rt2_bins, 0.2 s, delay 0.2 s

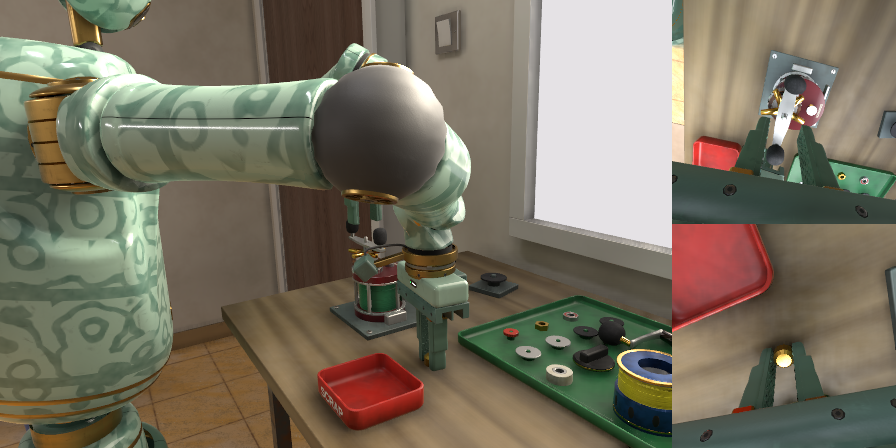R 455 -300 813, 1 0 -100, 14 99 0, 19. L 454 -130 977, -1 0 -100, 100 3 -1, 30. Base. Camera 97 -799 1146, 40 88 -23, 90 -43 -6

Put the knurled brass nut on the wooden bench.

0 128 128 128 128 128 128 165 128 128 128 128 128 128 185 128 128 128
